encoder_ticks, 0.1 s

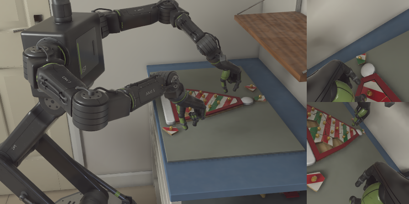R joints 82 41 -91 107 70 -50 21, 481 -58 77, 1 0 -100, 63 78 1, 12, tips 15 28 124, 15 66 126, 7 43 74, -10 40 66, -21 39 59. L joints 95 43 -109 92 56 -74 94, 582 269 72, -1 -1 -100, -82 -57 2, 12, tips 15 -28 124, 15 -66 125, 6 -44 74, -10 -40 66, -21 -40 59. Torso joints 352. Base. Camera 713 -1231 757, -26 86 -44, 96 27 -4
2983,2510,1014,3270,2841,1474,2287,12,15,28,124,15,66,126,7,43,74,-10,40,66,-21,39,59,3134,2533,807,3097,2683,1208,3119,12,15,-28,124,15,-66,125,6,-44,74,-10,-40,66,-21,-40,59,352,0,0,2048

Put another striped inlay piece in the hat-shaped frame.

2979,2510,1012,3268,2837,1477,2288,12,15,27,124,15,66,125,7,44,74,-10,40,66,-21,39,59,3109,2502,818,2922,2719,1335,2940,12,15,-27,125,15,-67,125,6,-44,73,-10,-40,66,-21,-40,59,355,0,0,2048
